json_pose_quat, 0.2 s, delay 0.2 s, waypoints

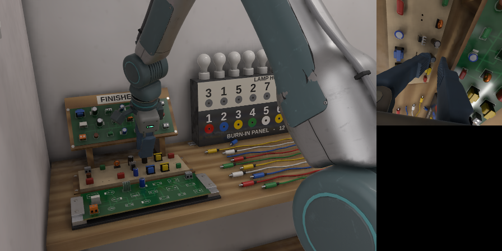R 655 -87 57, 40 -14 -91, 86 -30 42, 20. Base. Camera -98 347 398, 75 -58 -32, -62 -78 -3
{"arm": {"position": [0.655, -0.087, 0.057], "rotation": [0.175, 0.796, 0.566, 0.124], "gripper": 0.020}, "base": [0.000, 0.000, 0.000]}

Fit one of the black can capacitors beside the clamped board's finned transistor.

{"arm": {"position": [0.654, -0.086, 0.046], "rotation": [0.175, 0.792, 0.571, 0.126]}, "base": [-0.001, 0.000, 0.000]}
